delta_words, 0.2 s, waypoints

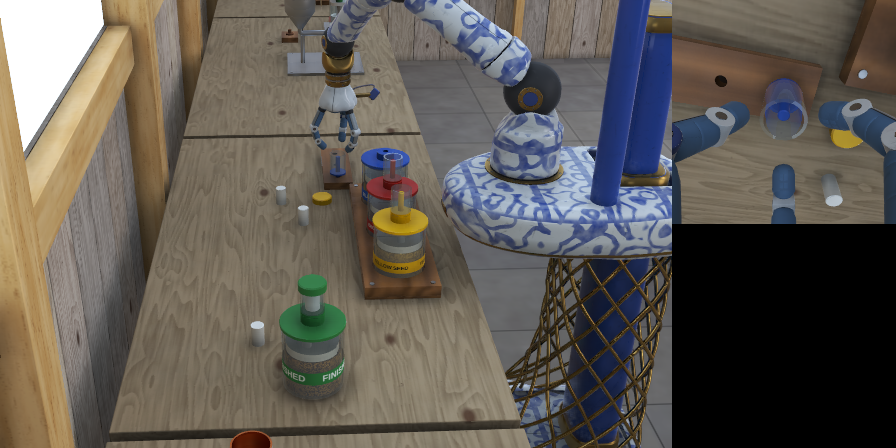R 6 859 2031, 0 100 0, -27 0 -96, 55, tips 0 -36 147, 31 18 147, -31 18 146. Base. Camera 1749, 0 47 88, 100 0 0

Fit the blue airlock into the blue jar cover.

R left 1 down 11 near 1 tipaway 0 close 1t500500500i500500500m500500500 B500500500
